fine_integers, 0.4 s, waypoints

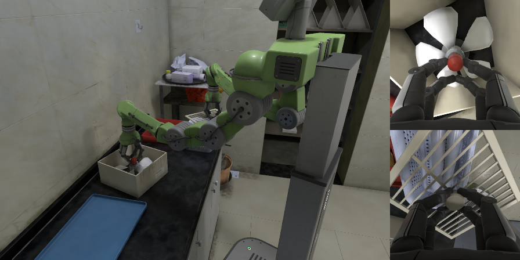R 506 -273 196, 0 0 -100, -87 -50 0, 6, tips 20 -10 145, 18 12 145, -18 8 145, -18 -10 146. L 657 210 101, 0 0 -100, 30 95 0, 23, tips 18 20 146, 18 -20 146, -18 -4 141, -18 7 142. Base. Camera -237 934 788, 53 -73 -43, -81 -58 0
50583,-27293,19559,27186,-15742,-65,610,1982,-1023,14481,1842,1187,14532,-1842,839,14536,-1842,-1030,14550,65739,20961,10062,4801,31042,45,2325,1838,1963,14609,1842,-1961,14594,-1842,-409,14116,-1842,652,14175,0,0,0

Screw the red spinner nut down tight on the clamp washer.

50562,-27298,19608,27181,-15739,-46,0,1496,1380,13085,2342,-2913,11431,-1342,-2762,11733,-1242,2569,12149,64602,19825,10061,17976,25764,61,815,1839,274,14009,1842,435,13697,-1842,387,13717,-1842,-147,13778,5,-9,1
